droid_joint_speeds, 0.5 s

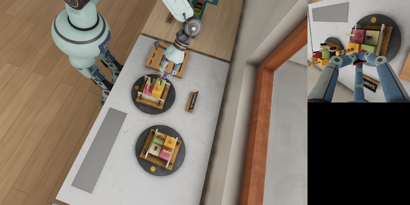R joints 7 33 88 -34 66 -53, 483 -194 991, -22 -51 -83, 36 75 -55, 2, tips 0 -7 146, 6 3 146, -10 7 148. Torso joints 281. Base. Camera 556 -676 1734, -8 40 -91, 94 34 7

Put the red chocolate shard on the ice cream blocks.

[0.03, 0.07, -0.08, 0.02, 0.02, -0.05, 1.00, 0.000, 0.000, 0.000, 0.002, 0.000, 0.002, 0.000, 0.000, 0.000, 0.000, 0.000, 0.000, 0.000]
